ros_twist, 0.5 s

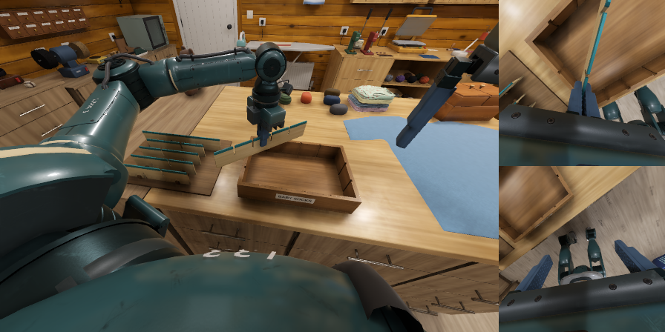R 350 -97 330, 0 0 -100, 0 -100 0, 110. L 461 220 148, 1 3 -100, -47 -88 -3, 3. Base. Head 32 46. Camera 98 42 455, 59 36 -72, 52 -85 0

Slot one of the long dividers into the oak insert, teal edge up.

right_twist: {linear: {x: 0.000, y: 0.000, z: 0.000}, angular: {x: 0.00, y: 0.00, z: 0.00}}
right_gripper: {position: 0.110}
left_twist: {linear: {x: -0.001, y: -0.156, z: -0.008}, angular: {x: 0.01, y: 0.02, z: -1.08}}
left_gripper: {position: 0.000}
cmd_vel: {linear: {x: 0.000, y: 0.000}, angular: {z: 0.000}}
head: {pan: 0.00, tilt: 0.00}
